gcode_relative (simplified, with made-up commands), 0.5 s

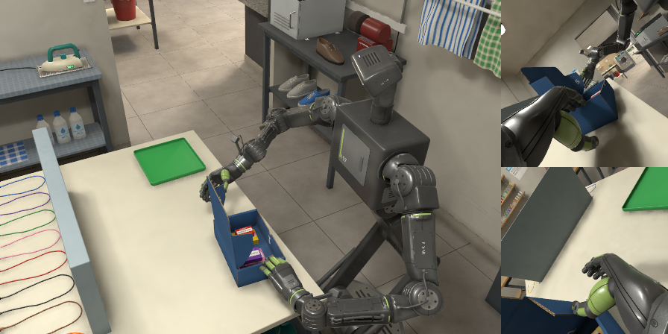R 525 -175 145, 59 75 -29, 64 -66 -39, 61, tips 15 10 124, 21 85 126, 4 85 125, -12 86 122, -27 88 109. L 425 162 54, 10 -69 -72, -10 71 -70, 70, tips 15 -6 124, 21 -89 126, 4 -92 125, -13 -88 121, -27 -87 109. Base. Camera 835 1027 1180, -28 -75 -60, -94 35 0

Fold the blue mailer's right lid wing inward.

T1 G91 G1 X5.4 Y25.9 Z0.3 A-0.1 B0.0 C20.1 S67.4
T1 M100 (thumb) 1.0 -1.1 -0.1
T2 G91 G1 X0.6 Y-0.5 Z-0.2 A0.0 B0.0 C0.0 S53.0
T2 M100 (index) 0.2 0.9 -0.5
T2 M100 (middle) -0.4 4.9 0.2
